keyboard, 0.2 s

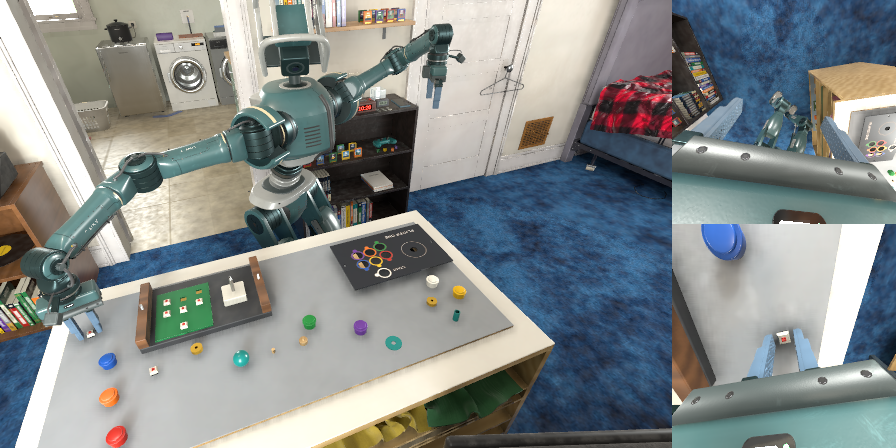R -599 687 543, 0 100 -1, -83 0 -55, 27. L 335 401 1304, 0 100 0, -2 0 -100, 110. Base. Camera 1573, -1 58 81, 100 2 0

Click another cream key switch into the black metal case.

R> x25
